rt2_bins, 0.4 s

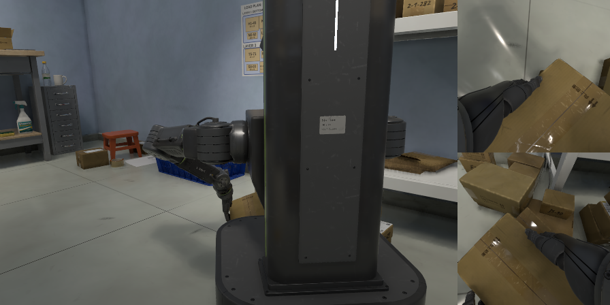R 545 62 169, 23 53 -82, 25 -84 -47, 25, tips 58 74 73, 26 108 93, 4 115 98, -17 109 94, -38 92 81. L 548 127 129, 23 -81 -53, -26 -58 77, 23, tips 57 -74 73, 26 -107 93, 4 -112 100, -17 -106 95, -38 -91 81. Base. Camera -758 199 673, 97 -2 -22, -3 -100 -3

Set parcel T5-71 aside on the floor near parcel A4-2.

0 130 122 181 128 129 131 229 128 128 128 128 125 129 129 126 129 128 126 129 129 126 129 128 127 184 111 129 127 232 128 128 128 127 130 129 128 128 128 129 129 129 129 130 129 128 128 128
